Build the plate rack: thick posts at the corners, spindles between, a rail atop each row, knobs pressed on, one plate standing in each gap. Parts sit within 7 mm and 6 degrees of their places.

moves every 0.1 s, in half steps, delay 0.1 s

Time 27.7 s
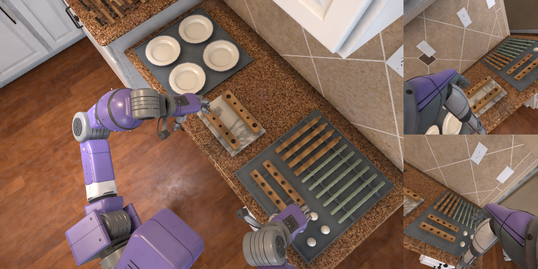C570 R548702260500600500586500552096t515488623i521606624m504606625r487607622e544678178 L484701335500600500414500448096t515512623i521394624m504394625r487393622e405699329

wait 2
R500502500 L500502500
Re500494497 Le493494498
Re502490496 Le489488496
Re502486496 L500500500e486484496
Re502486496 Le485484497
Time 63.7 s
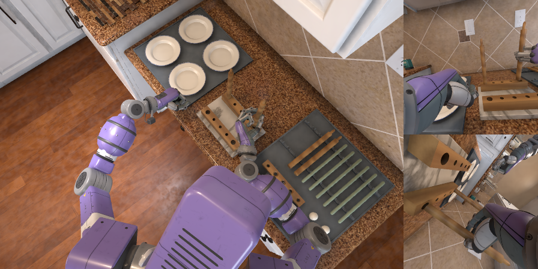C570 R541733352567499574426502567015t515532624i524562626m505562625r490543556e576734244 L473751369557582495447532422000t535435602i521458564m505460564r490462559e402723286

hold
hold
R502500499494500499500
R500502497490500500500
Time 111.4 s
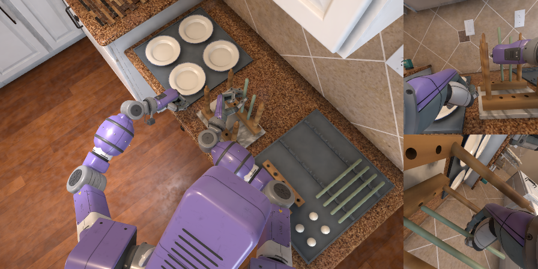C570 R529731369590500544456500590007t514535624i525557625m506558625r489543556e549722275 L473751369557582495447532422000t535435602i521458564m505460564r490462559e398719287

R502508499513500501500
hold
R499502498504500502500
R500506500
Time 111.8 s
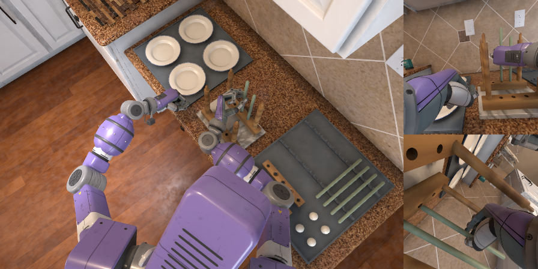C570 R529732369590498544456495590007t514535624i525557625m506558625r489543556e548723275 L473751369557582495447532422000t535435602i521458564m505460564r490462559e398719287

R500510500
R500512500
R500512500
R500508500
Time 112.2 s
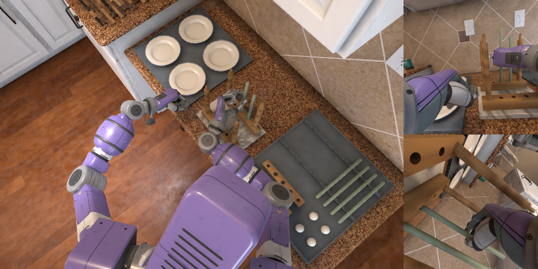C570 R529733369590498543457494590007t514535624i525557625m506558625r489543556e548724274 L473751369557582495447532422000t535435602i521458564m505460564r490462559e398719287

hold
Rt504511497m500495498
hold
Rt503508498i499496499m500496499
R500502500t501503499i500499499m500499499
R500500500t499500500i500501500m500501500
Rt500499500i500501500
Rt500498500i500502500m500502500
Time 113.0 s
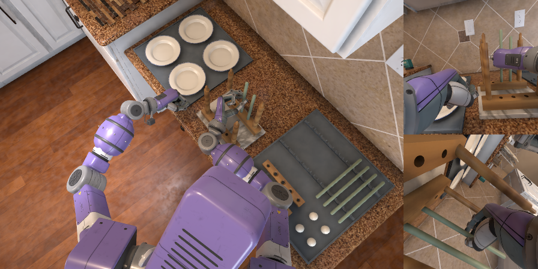C570 R529734369590498543457494590009t513534624i525558625m506559626r489543556e548724274 L473751369557582495447532422000t535435602i521458564m505460564r490462559e398719287

Rt500497500i500503500m500502500
R499498498t500496500i500504500m500504500 L500498500
R485496493t501498500i500504500r500499503 L498488501
R468496483500498500500t501499500i499503500r501498506 L500476503500498503500
R450498464497490500500r501497507 L498460504502496506500
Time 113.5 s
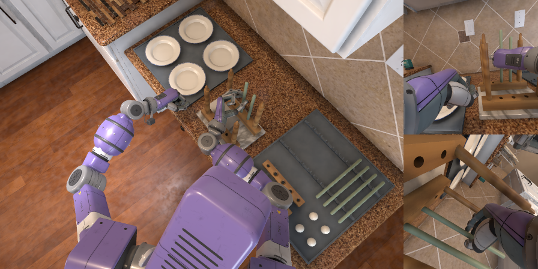C570 R528734369590498543457494590017t513531624i525562625m506563626r489543556e547724274 L473750369557582495447532422000t535435602i521458564m505460564r490462559e398719287

R440504449494482499500t501499500r500498506 L498450504501494509500
R438508436493480497500r500499504e517516483 L498442504501494509500
R442508428495480496500r500500503 L498442504501494509500
R446506420496486498500 L498444504501494509500
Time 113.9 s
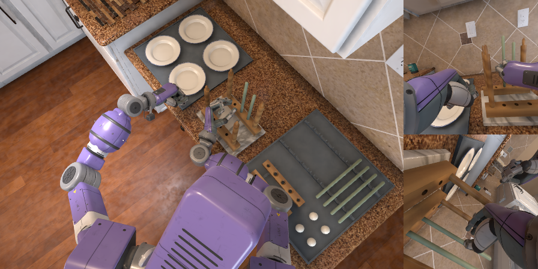C570 R516734359585499553447498585019t515530624i524564625m506564626r490540564e549727271 L472740370553585498448530420000t535435602i521458564m505460564r490462559e395713289

R456504413497494500500 L498444504501494509500
R475502405e505524472 L499442506503494508500
R499502405499498498500e524520468 L499442506503494508500
R533500411500494500500e559512459 L501444504501494509500
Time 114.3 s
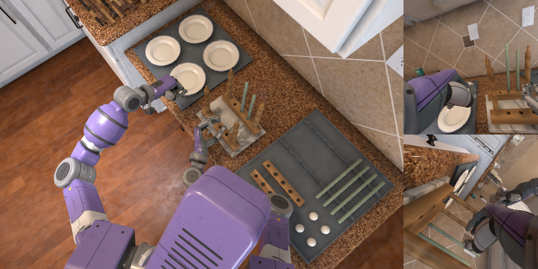C570 R506735341581500559441500581019t515530624i524564625m506564626r490540566e550733266 L471728371547588502450528418000t535435602i521458564m505460564r490462559e393707292

R558500420498488501500t500498500i500501500m500502499e589500449 L504448502502494510500
R580502434496486505500e608484441 L513452501502494510500
R591506453490488510500i500501500e608472438 L523460501501496509500
R598508475484496516500e602460443 L536468499501496509500
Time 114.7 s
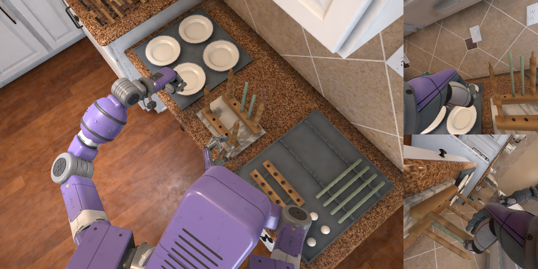C570 R516735324576502565435500576021t515528624i524565625m506565625r490540566e567733256 L472717372541591505452526416000t535435602i521458564m505460564r490462559e394702295

R596510494478502521500e586454452 L547478497501494509500
R597512505473504524500e577446456 L553480495503494508500
R598512507472506527500e572440457 L557484494503494508500
R598512504472508527500e567434453 L557482494501494509500
